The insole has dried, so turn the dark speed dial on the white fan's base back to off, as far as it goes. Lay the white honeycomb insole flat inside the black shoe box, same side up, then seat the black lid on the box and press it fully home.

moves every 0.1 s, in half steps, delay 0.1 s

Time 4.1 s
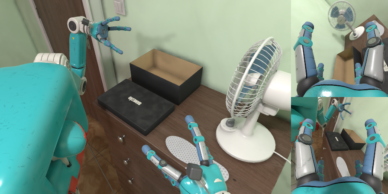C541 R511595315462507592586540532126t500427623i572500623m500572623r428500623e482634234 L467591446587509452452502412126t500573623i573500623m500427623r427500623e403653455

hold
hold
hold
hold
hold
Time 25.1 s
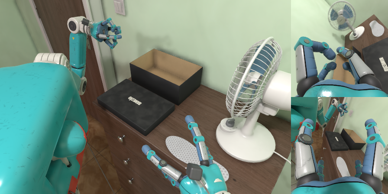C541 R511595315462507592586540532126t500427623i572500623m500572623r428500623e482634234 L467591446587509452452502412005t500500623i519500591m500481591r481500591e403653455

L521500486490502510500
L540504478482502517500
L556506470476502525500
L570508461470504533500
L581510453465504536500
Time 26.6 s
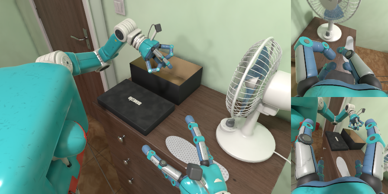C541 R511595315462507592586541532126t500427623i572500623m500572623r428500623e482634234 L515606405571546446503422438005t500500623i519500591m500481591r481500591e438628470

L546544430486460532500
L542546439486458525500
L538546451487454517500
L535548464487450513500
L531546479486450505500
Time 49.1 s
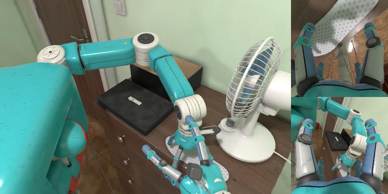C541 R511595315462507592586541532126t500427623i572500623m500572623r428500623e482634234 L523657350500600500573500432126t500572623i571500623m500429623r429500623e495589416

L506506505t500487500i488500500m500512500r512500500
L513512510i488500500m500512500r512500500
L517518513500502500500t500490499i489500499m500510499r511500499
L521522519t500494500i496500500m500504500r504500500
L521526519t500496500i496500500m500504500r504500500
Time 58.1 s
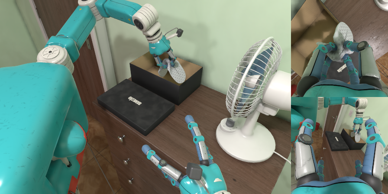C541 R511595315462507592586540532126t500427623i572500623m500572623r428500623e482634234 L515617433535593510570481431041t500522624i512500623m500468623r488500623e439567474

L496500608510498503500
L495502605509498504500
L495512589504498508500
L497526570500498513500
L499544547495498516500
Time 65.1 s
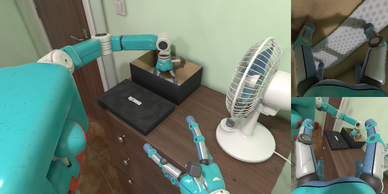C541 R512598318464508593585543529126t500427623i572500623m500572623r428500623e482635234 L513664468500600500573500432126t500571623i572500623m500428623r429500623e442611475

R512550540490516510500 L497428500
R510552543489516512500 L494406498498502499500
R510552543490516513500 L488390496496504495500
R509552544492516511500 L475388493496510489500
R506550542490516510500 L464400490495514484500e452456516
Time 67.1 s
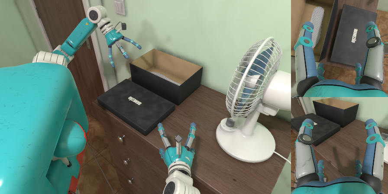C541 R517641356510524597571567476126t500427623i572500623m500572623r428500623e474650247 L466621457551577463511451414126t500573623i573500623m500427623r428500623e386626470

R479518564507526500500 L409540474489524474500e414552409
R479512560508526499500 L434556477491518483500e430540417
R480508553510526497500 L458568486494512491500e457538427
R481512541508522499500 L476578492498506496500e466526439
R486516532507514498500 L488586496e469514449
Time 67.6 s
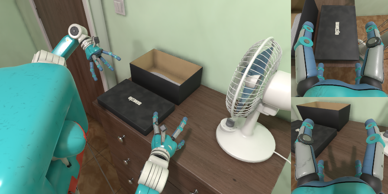C541 R512646372532517593563569466126t500427623i572500623m500572623r428500623e460662264 L445632450558562447485444418126t500573623i573500623m500427623r428500623e365640448

R491522518504508498500 L494584498e481516455
R497526508 L497574498
R502522501500502500500 L497556498
R500514500 L498536499
R498508499 L497520500
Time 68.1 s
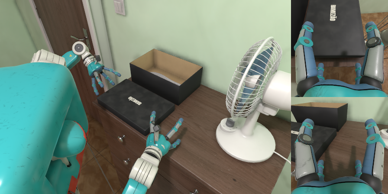C541 R510652377538514591561570463126t500427623i572500623m500572623r428500623e452666270 L443653449558562446484444419126t500573623i573500623m500427623r428500623e360645436

hold
hold
hold
hold
hold
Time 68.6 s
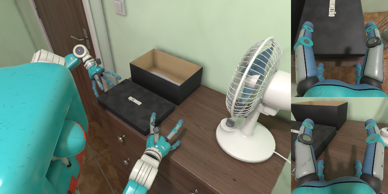C541 R510654377539514591561570463126t500427623i572500623m500572623r428500623e451666270 L443656449558562447484444418126t500573623i573500623m500427623r428500623e360646434

R500494500 L502498501
hold
L502498501
hold
hold
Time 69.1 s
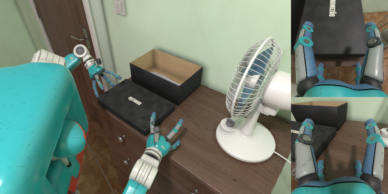C541 R510653377539514591561570463126t500427623i572500623m500572623r428500623e452666270 L443656449558562447484444418126t500573623i573500623m500427623r428500623e361646435

R496496505 L502494497
R493494510 L508492493
R487494513 L513490490
R485492516 L517488488
R486494515 L515490487
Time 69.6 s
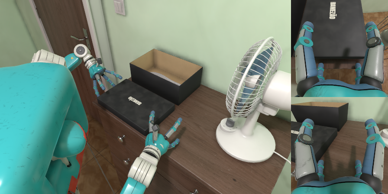C541 R509652379539514591561570463126t500427623i572500623m500572623r428500623e450666272 L445655448558562447484444418126t500573623i573500623m500427623r428500623e361646436

R489496512 L511494488
R491498508 L509498492
R492496507 L508498493
R492496507r496500499
Rr494500498 Lm500503501
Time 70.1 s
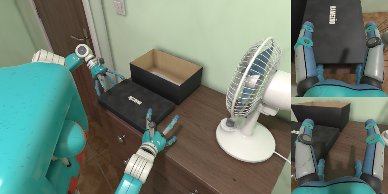C541 R507652381539515591562569463126t500427623i572500623m500572623r432500625e448666275 L447654446557563447485445418126t500573623i573500623m500425622r426500622e363647437

Rr492500497 Lm500504501r503500502
Rr491500496
Rr490500496 L502496494m500505501r504500502
R496490505r489500495 L502492494m500505502r505500502
R496482505r489500495 L501484496m500506502
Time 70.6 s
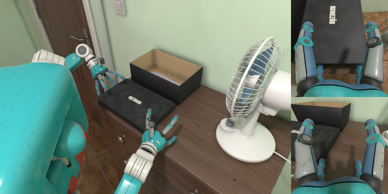C541 R506652381539515591562569462126t500427623i572500623m500572623r432500625e448666275 L447653446557563447485445418126t500573623i573500623m500425622r425500622e363647437

R496468505r489500495 L501470496m500506503r506500503
R495452504r490500496 L501454496
R495436504504500501500r491500496e513492515 L502438497498500496500m500506503r507500503
R495424504e530486510 L501424496m500506503r508500503
R495416504504500501500r493500497e540480510 L502414494499500494500m500506503
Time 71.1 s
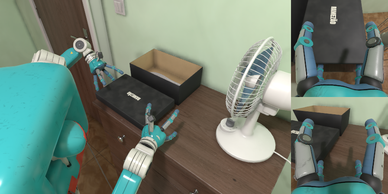C541 R507643381539514591562569463126t500427623i572500623m500572623r426500622e451665277 L447644446557563447485445418126t500573623i573500623m500426623r424500622e362643442

R496412505506500499500e541476516 L505412496r509500503
R502418514507500500500r495500498e543472520 L510418503501500496500m500506502
R512426524508498499500 L517428513502500494500m500507502r509500503
R527450541507496500500r496500498 L534450528500500493500r509500503
R540472553504494501500r496500498 L548472542r509500503
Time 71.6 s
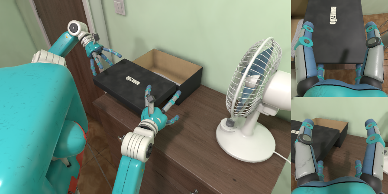C541 R508624382539512591564568464126t500427623i572500623m500572623r425500622e463658280 L448625447558563449483448416126t500573623i573500623m500426623r425500622e365634454

R549486565504492501500 L558488552r510500503
R552492570503492502500r496500498 L562494557r510500504
R553494573503492502500r496500498e550434536 L562496557
R551494572503490502500r496500498 L562498557r510500504
R548496569503490502500 L562498555m500508503r511500504
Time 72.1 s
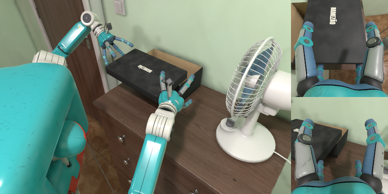C541 R523620398532511594567568470126t500427623i572500623m500572623r427500623e476644288 L463621463559563449482448416126t500573623i573500623m500426623r426500622e378628466

R543496566503492502500e546404538 L557496551
R530494553r495500498e536416532 L544496538500498497500m500508503r512500504
R520492536505498504500e518440529 L530498523
R507494520e504472521 L514498508m500508503
R497494513e499490512 Lm500508503r513500505
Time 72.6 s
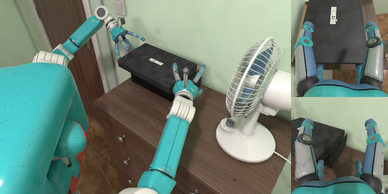C541 R534620411526511596569567474126t500427623i572500623m500572623r428500623e488622295 L475621475558563449482448416126t500573623i573500623m500427623r426500622e389623473

Rr495500498
L504496495
Lr513500504
R491494508503500502500r495500498e507482500 Lr514500504
R490494510e516464495
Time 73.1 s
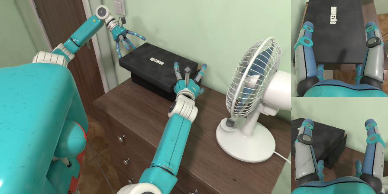C541 R535620411526511596569568474126t500427623i572500623m500572623r427500623e488621296 L475621476559563449482449416126t500573623i573500623m500428623r426500623e389622473

Re519454495
R488496509e517456498
Re512462501
R491496508r494500497e505474506 Lm500506502r514500505
hold
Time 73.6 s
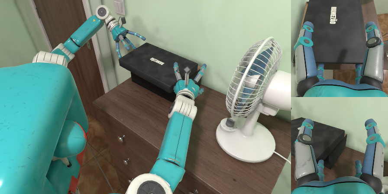C541 R535620411526510596569567474126t500427623i572500623m500572623r428500623e493610293 L475621476559563449482449416126t500573623i573500623m500428623r427500623e389622473

hold
hold
Re498494506
R488494509
Lm500505502
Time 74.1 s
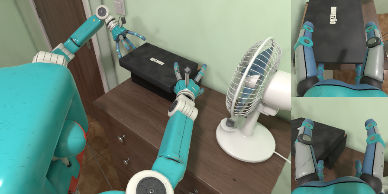C541 R535620411526510596569567474126t500427623i572500623m500572623r427500623e494608293 L475621476559563449482449416126t500573623i573500623m500428624r427500623e389622473

hold
hold
Re498498509
Lm500505501r515500504
R488498509505500504500r494500498e495506506 L503498492
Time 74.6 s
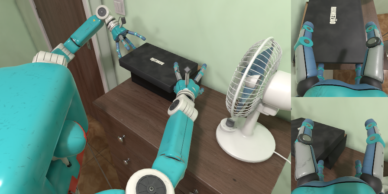C541 R536619411527510596569567474126t500427623i572500623m500572623r427500623e494606293 L475621476558563449482449416126t500573623i573500623m500428624r427500623e389622473

R490502507e494516505 L503500492500498497500m500504501
R491508506508498503500e491528506 L503502490501498496500
R491510506509498504500e488538506 L503504487502498497500
R492512504509498504500 L503504487502496497500r514500505
R492512504509498504500 L504504485502496497500m500503502
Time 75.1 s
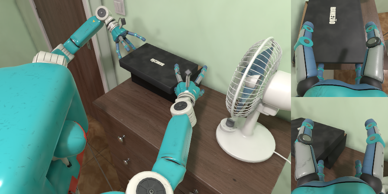C541 R536622411526509596569568475126t500427623i572500623m500572623r427500623e493610293 L475622475558564450482451415126t500573623i573500623m500428623r428500623e389623473

R488510506508498503500 L501504488r513500505
R486510509508498503500r495500497 L499506494501498496500
R483506512509498502500 L497508498
R480502513507500500500 L496510499500498493500m500503501r513500504
R480500510507500498500 L497512498499498492500
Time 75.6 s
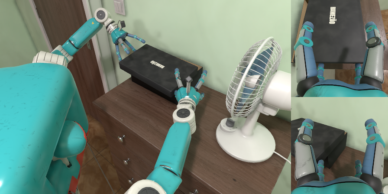C541 R536626410525505597570568479126t500427623i572500623m500572623r428500623e490618294 L474624474559566453483454413126t500573623i573500623m500428624r428500624e387624472

R481500508505500496500 L498514496500498490500
R484500508505500496500 L499516494500500490500
R484500508505500496500 L499518494498500489500
R484502508505500496500 L501518496498500489500r512500503
R484500508506500495500 L501516496498498489500m500502500
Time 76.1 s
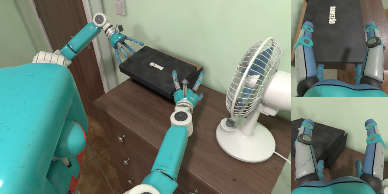C541 R535628410526502597574564479126t500427623i572500623m500572623r428500623e488623294 L473628474563563454480456412126t500573623i573500623m500428624r428500624e385629469

R484500508 L501514496499498492500
R484498508506500499500 L501510496499500492500
Rr493500497 L502504494r512500504
Lm500502501
hold
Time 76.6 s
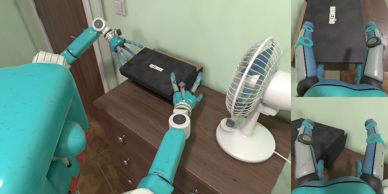C541 R534629410526499596576561480126t500427623i572500623m500572623r428500623e486626295 L472631474566560455477459412126t500573623i573500623m500428623r428500623e383633466

Lr512500504
hold
R488496509503498502500 L504500495
R488500509502498504500 L502502494498498496500
R488502509499498504500 L502506494499498494500r511500504
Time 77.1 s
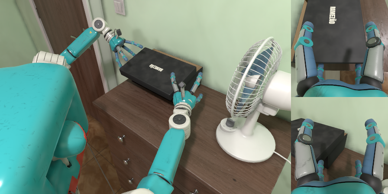C541 R534629410526499596577561480126t500427623i572500623m500572623r427500623e486626295 L472632474566560455477459412126t500573623i573500623m500427623r428500623e383633466

R489504512498498506500 L502508494501498496500
R492506511498500506500r494500498 L500508493501498496500
R490506510496500505500 L500508493500498493500m500501501
R494502505 L496506499r512500504
R498500499 L491502506498500496500
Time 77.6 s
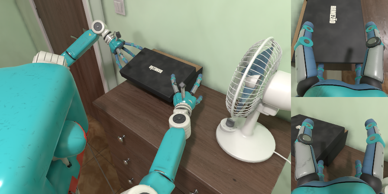C541 R534632411526504596576561477126t500427623i572500623m500572623r427500623e487624295 L472634474568560457477462410126t500573623i573500623m500428623r427500623e382635464

R504498491502500504500 L485500513
R509498484500500503500r497500498 L479500517m500499500
R513498483r502500500 L479500517m500499499r499500500
R510498487r504500502 L485498513r492500497
R506496492r504500502 L491498508r490500497
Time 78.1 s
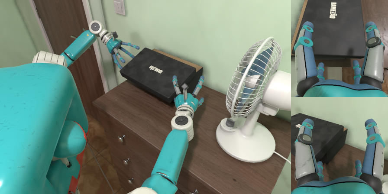C541 R536633409525505597575562477126t500427623i572500623m500572623r423500621e488624293 L468634477569558457476462411126t500573623i573500623m500428624r437500627e380635463

hold
hold
R498498499
Rr501500500
R496496495 L497490498502500504500
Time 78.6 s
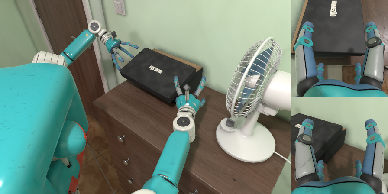C541 R536632408526505597575562477126t500427623i572500623m500572623r427500623e488624293 L467634478569558457476462411126t500573623i573500623m500428623r428500624e380635463

R491496488 L494480495504500505500
R484494475 L490470487506498512500
R477494465 L487464477507498518500
R471490455 L488468466510498523500
R468490450 L492476454512500527500
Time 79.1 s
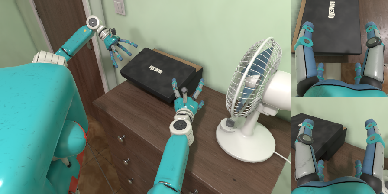C541 R534632403526505596575562477126t500427623i572500623m500572623r428500623e491623285 L465629476564566460480463409126t500573623i573500623m500428623r427500624e378630465

R464490445 L495486444514500531500
R464492445 L499496436513498533500
R465490443 L499504432513498533500e509442524
R467490445 L501506433513498533500
R471488443 L506508429513498533500
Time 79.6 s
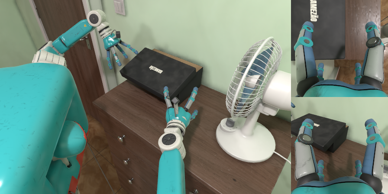C541 R525630388526505596575562477126t500427623i572500623m500572623r428500623e497618266 L464628461542585469491471405126t500573623i573500623m500428623r427500624e379616472

R474488442 L510510424513498533500
R479486441 L515514421514498531500
R483486439e499474439 L518518418514500531500
R485486438 L520522417513500530500
R485484438 L522524421511498528500
